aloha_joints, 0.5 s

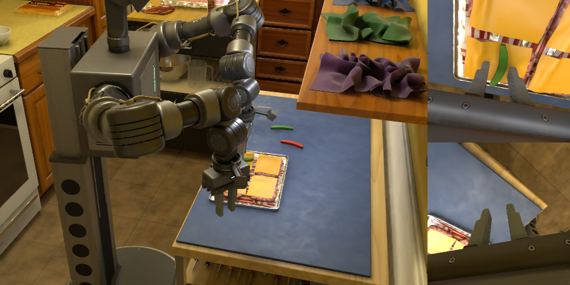R joints 137 59 -128 127 -79 20 22, 401 -400 113, 0 0 -100, -76 -65 0, 26. L joints 115 -7 -109 102 -63 20 13, 427 -45 59, 0 0 -100, -13 -99 0, 30. Torso joints 662. Base. Camera 462 -1434 916, -8 86 -51, 100 10 1
[2.015, -0.127, -1.897, 1.781, -1.100, 0.350, 0.220, 0.27, 2.391, 1.024, -2.227, 2.225, -1.387, 0.354, 0.386, 0.24, 0.662, 0.000, 0.000, 0.000]

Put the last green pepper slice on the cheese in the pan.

[2.067, 0.105, -1.906, 1.971, -1.120, 0.347, 0.255, 0.27, 2.392, 1.026, -2.227, 2.227, -1.388, 0.353, 0.385, 0.24, 0.662, 0.000, 0.000, 0.001]
